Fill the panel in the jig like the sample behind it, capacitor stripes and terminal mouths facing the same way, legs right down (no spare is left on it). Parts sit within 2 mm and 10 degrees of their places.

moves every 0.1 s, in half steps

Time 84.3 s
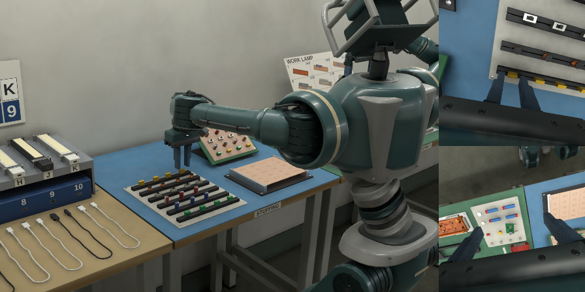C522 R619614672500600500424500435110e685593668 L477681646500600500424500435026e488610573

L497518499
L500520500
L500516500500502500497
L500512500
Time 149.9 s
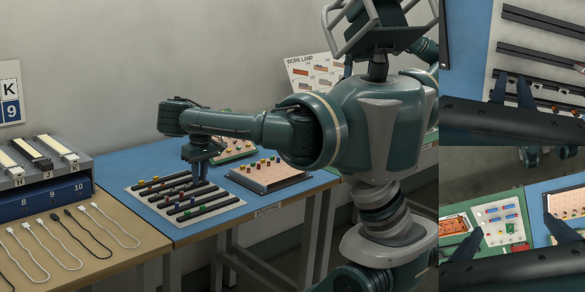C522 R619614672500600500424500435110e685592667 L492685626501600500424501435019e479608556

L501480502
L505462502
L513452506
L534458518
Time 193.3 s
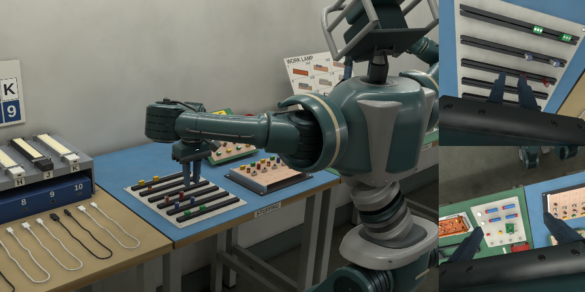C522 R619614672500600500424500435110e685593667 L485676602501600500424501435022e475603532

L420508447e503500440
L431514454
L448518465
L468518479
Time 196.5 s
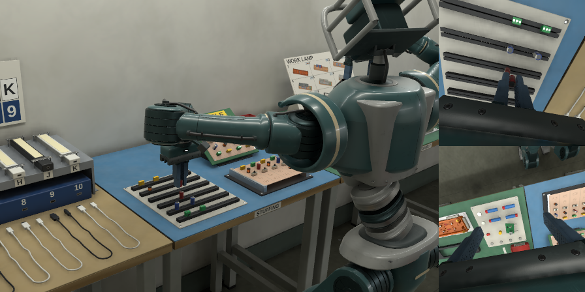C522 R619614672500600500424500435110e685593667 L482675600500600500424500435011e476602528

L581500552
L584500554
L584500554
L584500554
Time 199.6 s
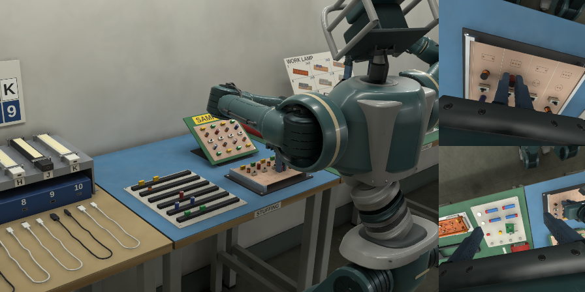C522 R619614672500600500424500435110e685593667 L558683649501600500424500435011e509609596

L500502500500500500510
hold
hold
hold
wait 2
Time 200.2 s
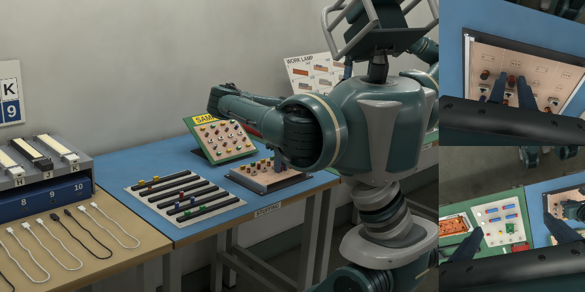C522 R619614672500600500424500435110e685593667 L558683649501600500424500435021e509609596

L500488500
L497476499
L493472498
L487474494
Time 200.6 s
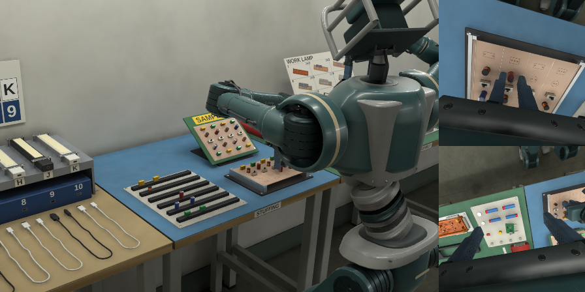C522 R619614672500600500424500435110e685593667 L557679649501600500424500435021e508607595

L464482487e474478479
L440490478e459484468
L421494472
L411496467
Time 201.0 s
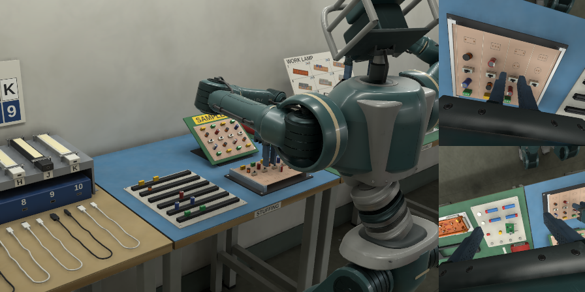C522 R619614672500600500424500435110e685593667 L545676645501600500424500435021e499604588

L405500465
L404500466
L404500466
L406500467
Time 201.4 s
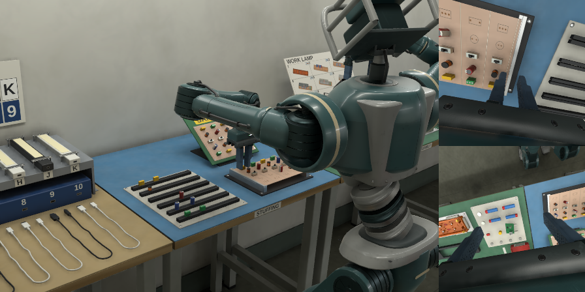C522 R619614672500600500424500435110e685593667 L524676637501600500424501435021e488603573

L406500467
L405500465
L405500465e475492441
L404500466
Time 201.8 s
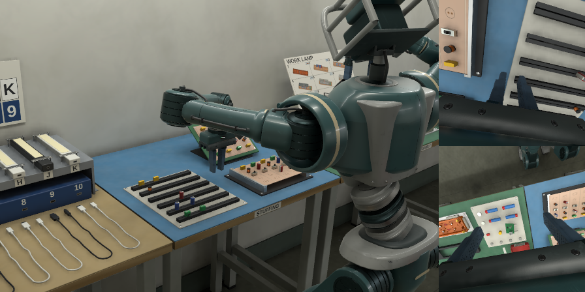C522 R619614672500600500424500435110e685593667 L503676629501600500424501435021e481603560

L404500467
L406500467
L405500465
L406500467
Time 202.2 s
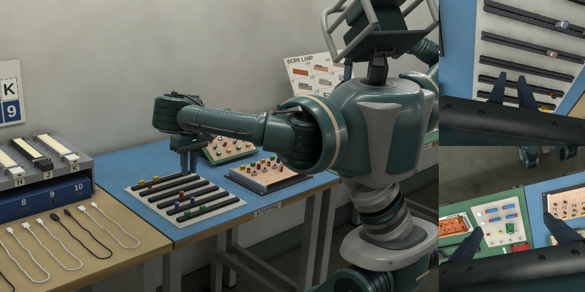C522 R619614672500600500424500435110e685593667 L481676621501600500424501435021e477604548

L406504467
L408508466
L423512472500500500500e497506484
L440518478e499506490
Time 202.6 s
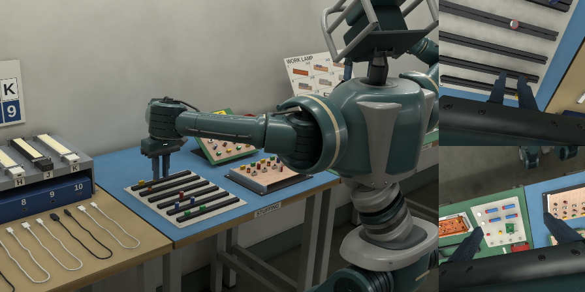C522 R619614672500600500424500435110e685593667 L462678614501600500424501435021e476605543

L461518486e499506498
L481516494
L493508498
hold
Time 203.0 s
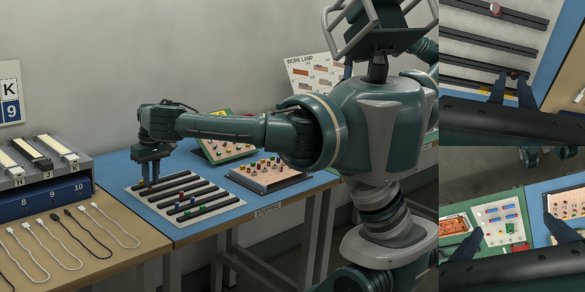C522 R619614672500600500424500435110e685593667 L456681612501600500424501435021e476607542

hold
hold
L497502499
L495504498
L497512499
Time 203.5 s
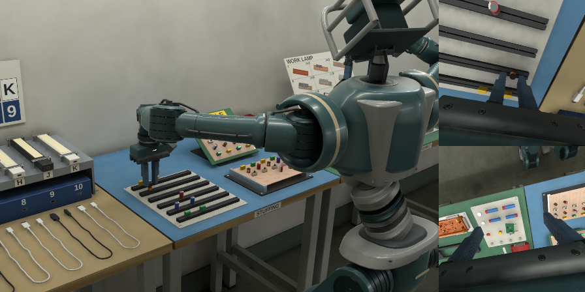C522 R619614672500600500424500435110e685593667 L455681611500600500424500435021e476607542

L500518500
L501520502
L500516500500500500497
L500512500
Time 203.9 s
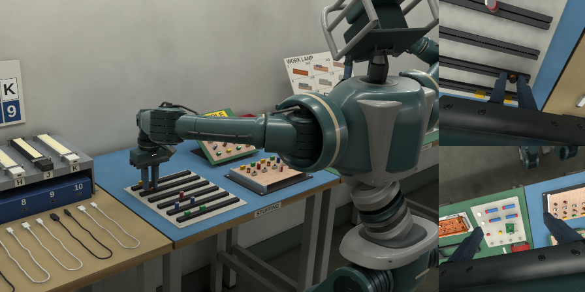C522 R619614672500600500424500435110e685593667 L455685611501600500424500435018e476609543

L500506500501500502497
hold
L500500500500500500497
hold
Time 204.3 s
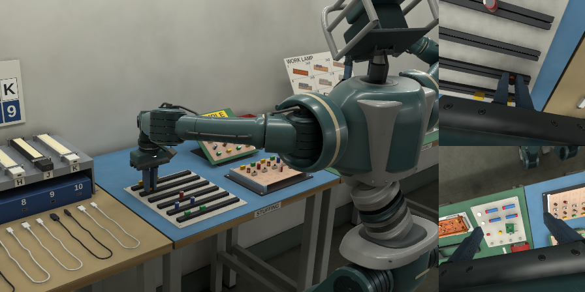C522 R619614672500600500424500435110e685593667 L455686611500600500424500435012e476609543

L500500500500500500497
hold
hold
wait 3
L500490500
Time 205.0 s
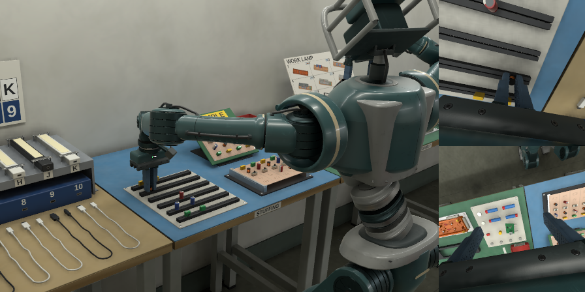C522 R619614672500600500424500435110e685593667 L455686611500600500424500435011e476609543

L500478500
L505462502
L515454506
L536460511
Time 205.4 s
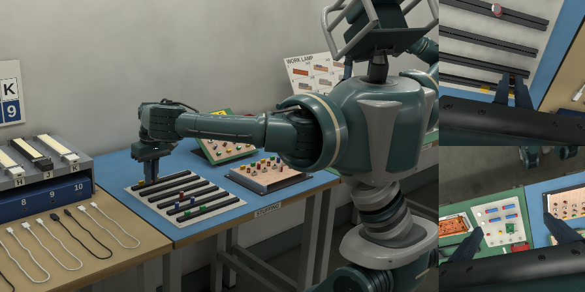C522 R619614672500600500424500435110e685593667 L457678612500600500424500435011e476606542

L561476517
L582488525
L595496531e505486526
L600498533
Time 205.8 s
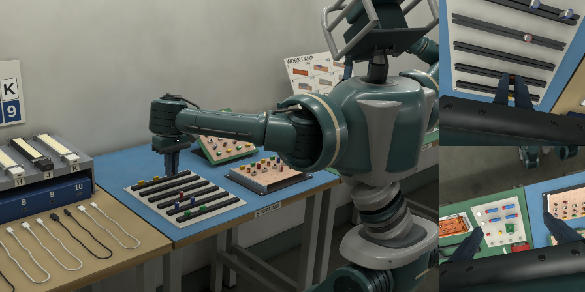C522 R619614672500600500424500435110e685593667 L474675617500600500424500435011e476603545

L600500531
L601500531
L601500531
L600500533
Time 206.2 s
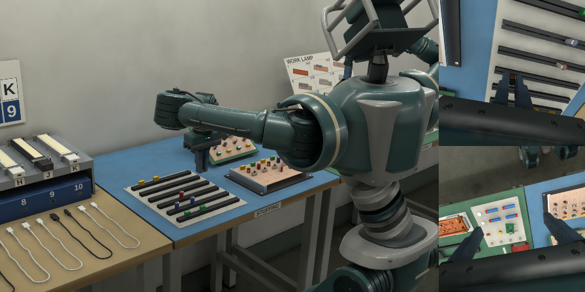C522 R619614672500600500424500435110e685593667 L497675625500600500424500435011e479602554

L600502533
L600500531
L601500531e530492562
L601500531
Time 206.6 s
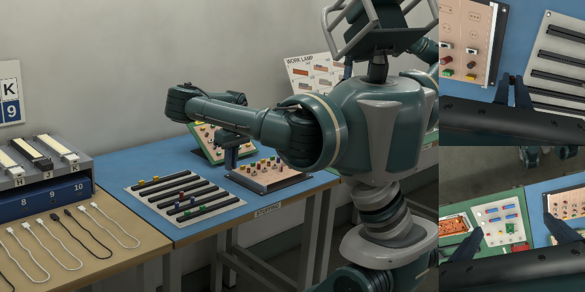C522 R619614672500600500424500435110e685593667 L519675632500600500424500435011e485602568

L600500533
L600504533
L597506530
L578514524
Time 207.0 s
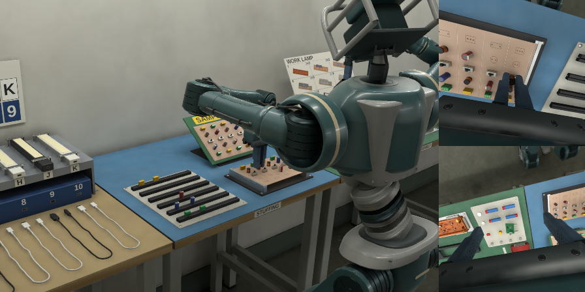C522 R619614672500600500424500435110e685593667 L541675639500600499424500435011e495603583

L552520516
L528524507
L510520505
L503514501
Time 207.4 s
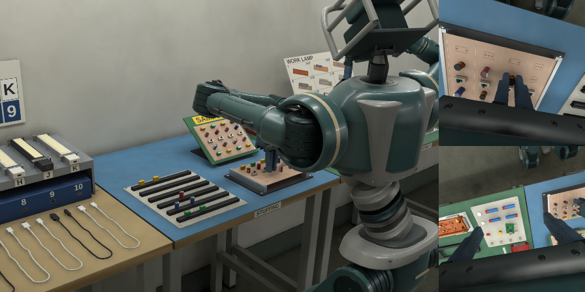C522 R619614672500600500424500435110e685593667 L549680641500600500424500435011e500606589

L500506500
L500502500
hold
hold
L500506500500500500497
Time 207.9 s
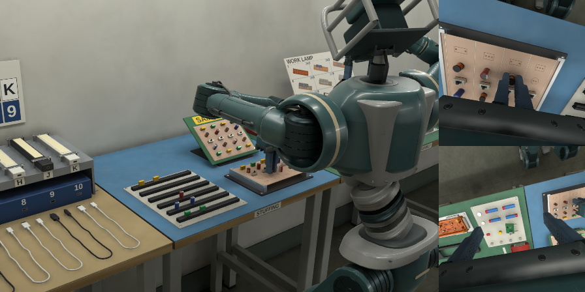C522 R619614672500600500424500435110e685593667 L549681641501600500424500435011e500606589

L500510500500500500497
L500510500500500500497
L500506500500500500497
L500504500500500500497
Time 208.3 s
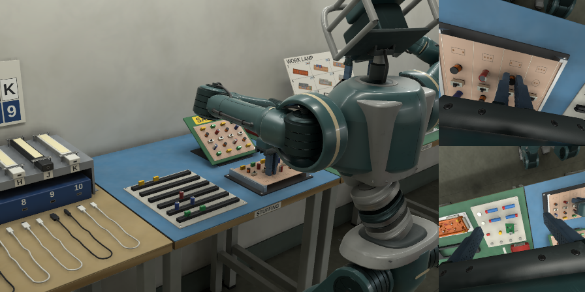C522 R619614672500600500424500435110e685593667 L549683641500600500424500435011e500607589

L500502500500500500497
L500500500500500500497
hold
L500500500500500500509
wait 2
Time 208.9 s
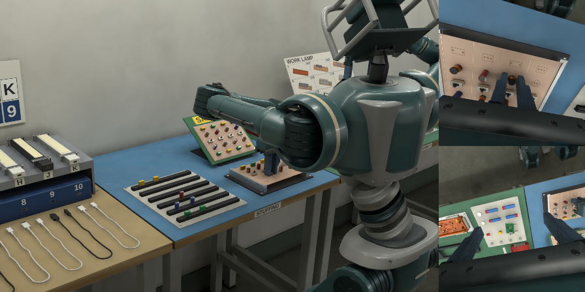C522 R619614672500600500424500435110e685593667 L549683641500600500424500435020e500607589

hold
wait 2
L500490500
L499478498500498500500
L494472496500488500500
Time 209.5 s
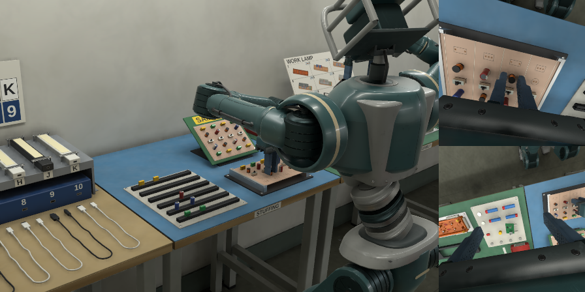C522 R619614672500600500424500435110e685593667 L549681641501600500424500435020e500606588

L489474491500476500503
L471482476502454499500
L451490462502434499500
L442494454500420500500e456486447
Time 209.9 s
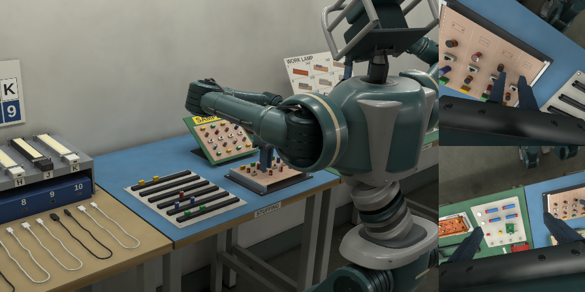C522 R619614672500600500424500435110e685593667 L543676636501600501451501413023e494603582

L441498452500412500500e456484441
L439500453500410500500e460488440
L439500453499410498500
L439500453499408498500
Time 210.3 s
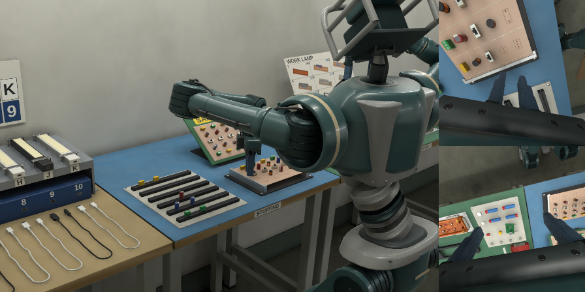C522 R619614672500600500424500435110e685593667 L529676626501600501517501401023e485601568

L439500453500408500500
L441500452500408500500
L441500452500408500500
L439500451500410500500e484494434
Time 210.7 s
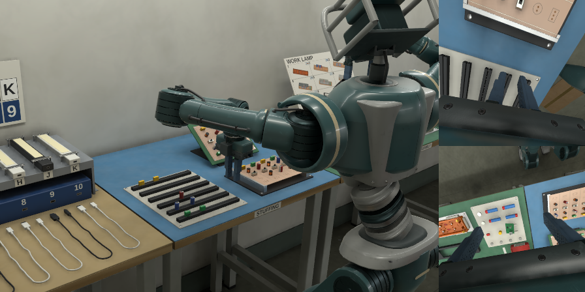C522 R619614672500600500424500435110e685593667 L516676615501600501577500436023e478601553

L439500451498410501500
L441500452498408501500
L441500452500408500500
L439504453500410500500
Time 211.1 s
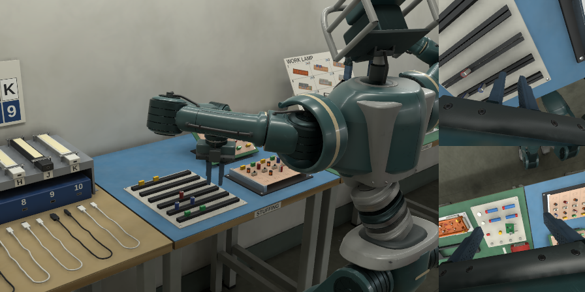C522 R619614672500600500424500435110e685593667 L503676604500600501600500502023e476601537

L441508452500412500500e499502435
L446514455500420500500
L453518463498434501500
L468518475498460501500
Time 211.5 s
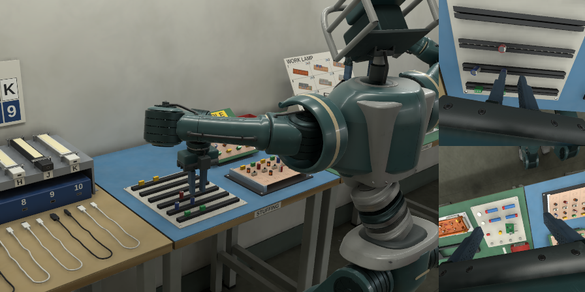C522 R619614672500600500424500435110e685593667 L492678595500600501584499554023e476603524

L483516487500482500500
hold
L499502498
L500500500
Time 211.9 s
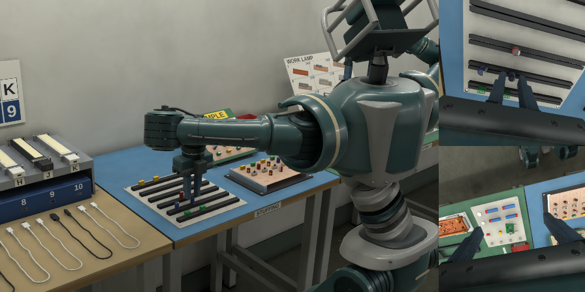C522 R619614672500600500424500435110e685593667 L489681593500600500576499565023e476604522

hold
L500502500
L501510497
L501518497
L500520500502500499500
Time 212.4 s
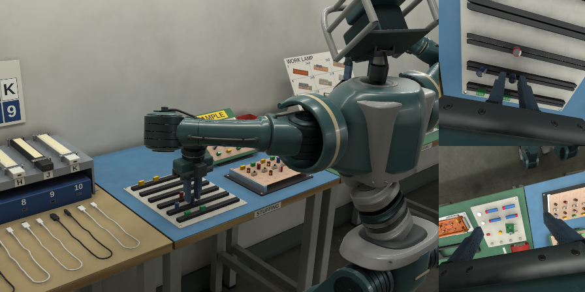C522 R619614672500600500424500435110e685593667 L489684592500600501576499565023e476605522

L500518500502500499497
L500512500
L500506500500500500497
L500502500500500500497
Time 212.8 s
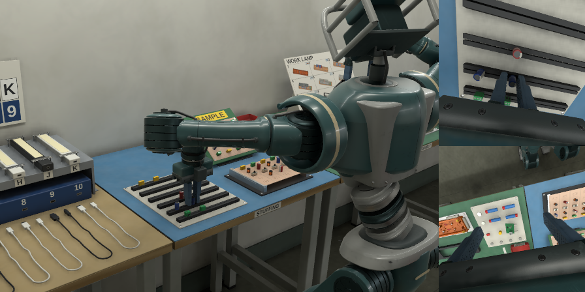C522 R619614672500600500424500435110e685593667 L489686592501600501576499565018e476606523

L500500500500500500497
L500500500500500500497
L500500500500500500497
L500500500500500500497
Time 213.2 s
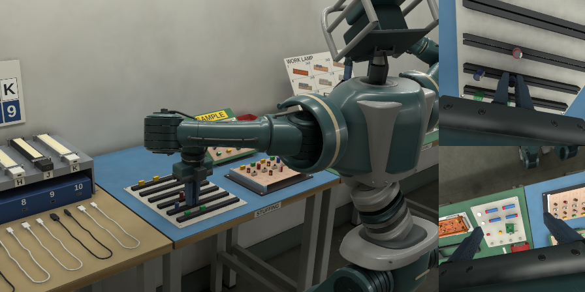C522 R619614672500600500424500435110e685593667 L489686592501600501576499565012e476606523

L500500500500500500497
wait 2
L500490500
L501478502500502500500
L506462504500512500500
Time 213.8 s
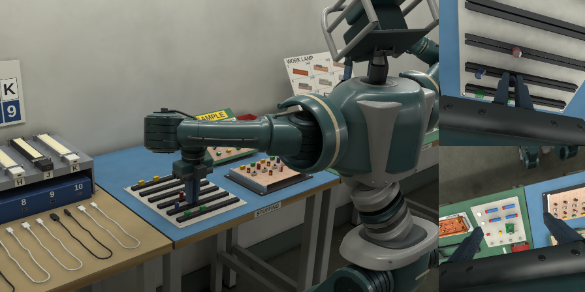C522 R619614672500600500424500435110e685593667 L489684593501600501577499564011e476605522

L513454508499524498500
L529460524500546500500e499478528
L547476539500566500500e497480554
L555488542497580499500
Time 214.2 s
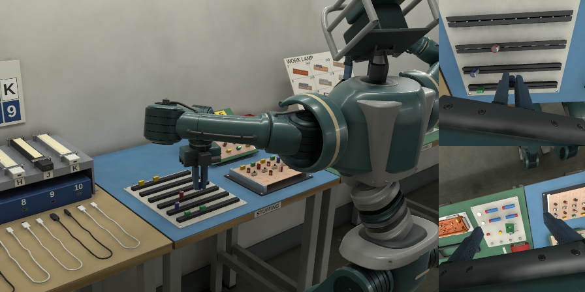C522 R619614672500600500424500435110e685592667 L495675598501600501594499535011e476601528

L552496541497588499500
L550500540500590500500
L550500540502590499500
L552500539501592497500e511494562
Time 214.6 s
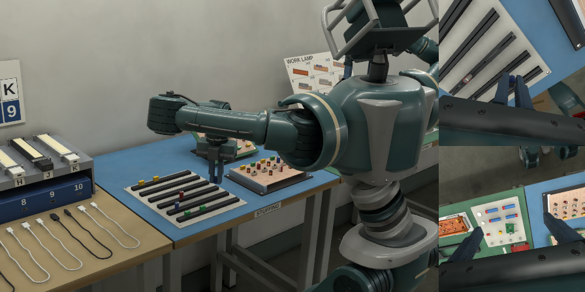C522 R619614672500600500424500435110e685592667 L507675607501600500595499468011e476601541

L552500541499592498500
L550498542500590500500
L550500540502590499500
L550500540502590499500
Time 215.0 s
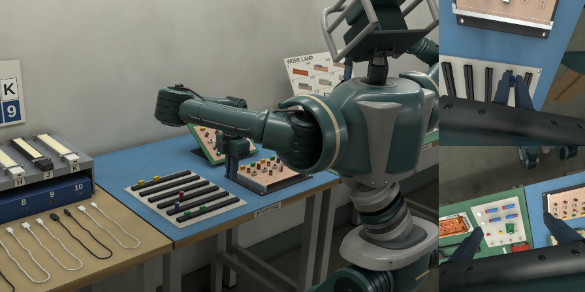C522 R619614672500600500424500435110e685593667 L518675616501600499551499414011e479600555

L550500540500590500500e523496562
L550500540500592500500
L550500540502592499500
L552504539502592499500
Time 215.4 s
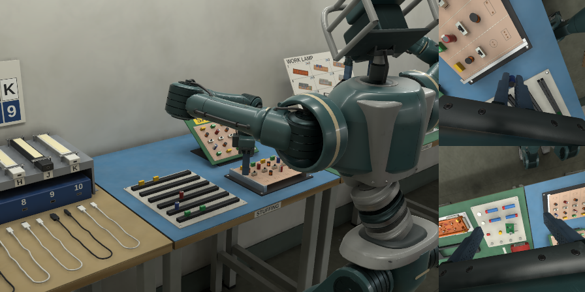C522 R619614672500600500424500435110e685593667 L529675625501600499483499401011e485601568

L550506540500590500500
L545514538500578500500
L538520529502564499500
L524522519502542499500
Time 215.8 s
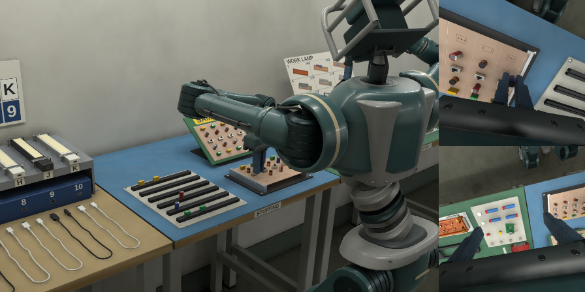C522 R619614672500600500424500435110e685593667 L539678633501600500430500429011e491604579

L510522509500520500500
L503514501
L500506500
hold
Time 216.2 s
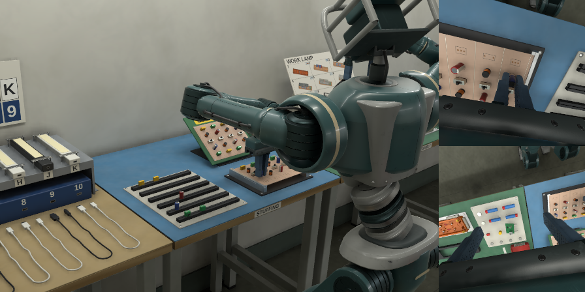C522 R619614672500600500424500435110e685593667 L540681634500600500424500435011e492606580

hold
hold
L500506500500500500497
L500512500500500500497
L500512500500500500497
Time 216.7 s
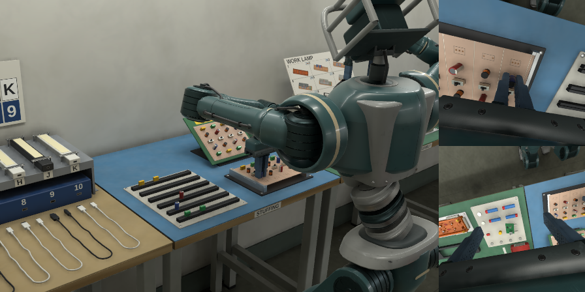C522 R619614672500600500424500435110e685593667 L540682634500600500424500435011e492606581

L500506500500500500497
L500502500500500500497
L500502500500500500497
L500502500500500500497
L500502500500500500497
L500502500500500500510
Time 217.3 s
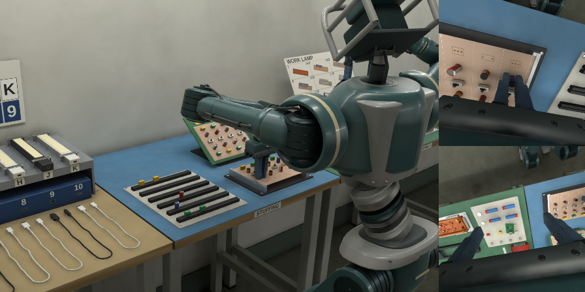C522 R619614672500600500424500435110e685593667 L540683634500600500424500435011e493607581

hold
hold
hold
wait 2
L500488500
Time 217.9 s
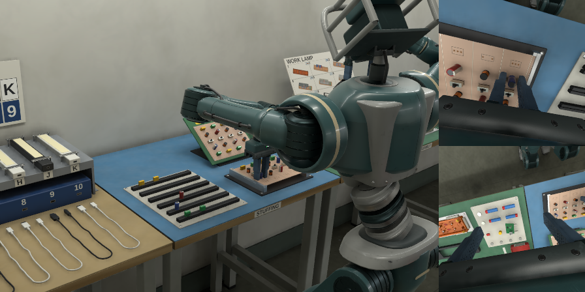C522 R619614672500600500424500435110e685593667 L540683634500600500424500435021e493607581

L499476498
L496472499
L485474499500500500505
L461480498
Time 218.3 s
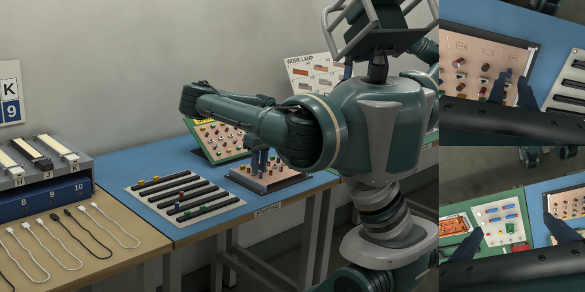C522 R619614672500600500424500435110e685593667 L538677634500600500424500435026e491604579

L437488496e475488464
L418494494e473488459
L405498495
L403500495
